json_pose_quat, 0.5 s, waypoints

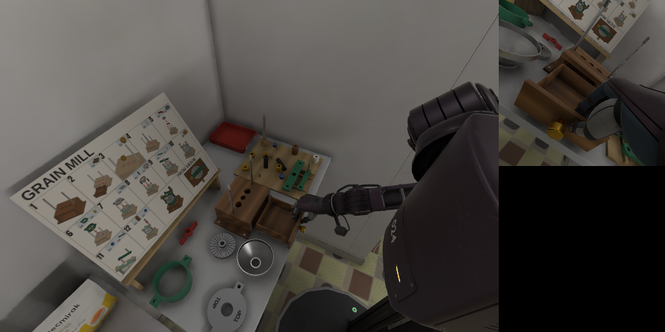R 250 -225 58, 23 5 -97, 95 -21 22, 8, tips 13 29 105, 18 49 107, 5 49 106, -9 34 55, -18 33 50. Base. Camera 262 182 742, 22 -63 -74, -96 -29 -4
{"arm": {"position": [0.250, -0.225, 0.058], "rotation": [0.053, 0.769, 0.628, 0.107], "gripper": 0.008, "thumb": [0.013, 0.029, 0.105], "index": [0.018, 0.049, 0.107], "middle": [0.005, 0.049, 0.106], "ring": [-0.009, 0.034, 0.055], "little": [-0.018, 0.033, 0.050]}, "base": [0.000, 0.000, 0.000]}

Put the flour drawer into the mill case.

{"arm": {"position": [0.259, -0.235, 0.054], "rotation": [0.040, 0.749, 0.653, 0.109], "gripper": 0.000, "thumb": [0.013, 0.048, 0.098], "index": [0.017, 0.042, 0.104], "middle": [0.004, 0.037, 0.099]}, "base": [-0.001, 0.000, 0.000]}
